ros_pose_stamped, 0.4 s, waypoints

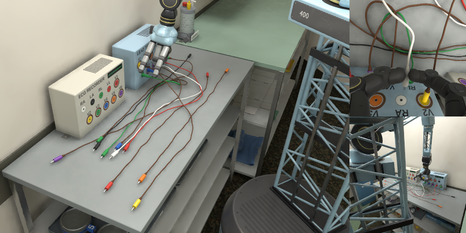R 426 -512 104, 16 -1 -99, 75 65 11, 3, tips 0 -16 158, 30 126 155, 0 11 160, -30 127 155. Base. Camera 1052 678 790, -42 -70 -57, -87 49 4
pose: {position: {x: 0.4265, y: -0.5115, z: 0.1037}, orientation: {x: 0.418, y: 0.905, z: 0.026, w: 0.074}}
gripper: {position: 0.0030}
thumb: {thumb_x: 0.0000, thumb_y: -0.0156, thumb_z: 0.1577}
index: {index_x: 0.0303, index_y: 0.1257, index_z: 0.1552}
middle: {middle_x: 0.0000, middle_y: 0.0108, middle_z: 0.1596}
ring: {ring_x: -0.0303, ring_y: 0.1265, ring_z: 0.1553}
base: {forward: 0.0000, left: 0.0000, turn_left: 0.000}

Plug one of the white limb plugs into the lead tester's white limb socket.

pose: {position: {x: 0.4330, y: -0.5244, z: 0.1037}, orientation: {x: 0.419, y: 0.905, z: 0.026, w: 0.076}}
gripper: {position: 0.0000}
thumb: {thumb_x: 0.0000, thumb_y: -0.0055, thumb_z: 0.1517}
index: {index_x: 0.0303, index_y: 0.1258, index_z: 0.1551}
middle: {middle_x: 0.0000, middle_y: -0.0057, middle_z: 0.1497}
ring: {ring_x: -0.0303, ring_y: 0.1260, ring_z: 0.1551}
base: {forward: 0.0001, left: 0.0000, turn_left: 0.000}
